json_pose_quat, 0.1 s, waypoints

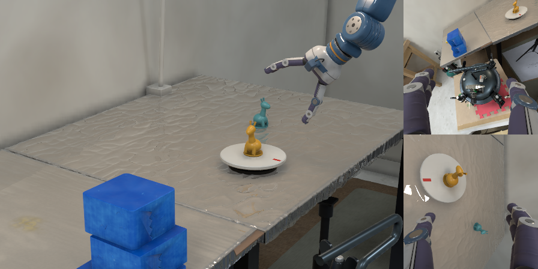R 608 -467 173, 55 -45 -70, 44 -56 70, 126, tips 0 -75 146, 12 74 147, -12 75 147. L 592 280 299, 63 -50 -60, -78 -46 -43, 126, tips 0 75 145, 12 -74 147, -12 -74 147. Camera 1124 1018 621, -19 -92 -34, -98 20 0
{"right": {"position": [0.608, -0.467, 0.173], "rotation": [0.336, 0.862, 0.330, 0.189], "gripper": 0.126, "thumb": [0.000, -0.075, 0.146], "index": [0.012, 0.074, 0.147], "middle": [-0.012, 0.075, 0.147]}, "left": {"position": [0.592, 0.280, 0.299], "rotation": [0.025, 0.729, -0.517, 0.447], "gripper": 0.126, "thumb": [0.000, 0.075, 0.145], "index": [0.012, -0.074, 0.147], "middle": [-0.012, -0.074, 0.147]}}

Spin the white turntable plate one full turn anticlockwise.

{"done": true}
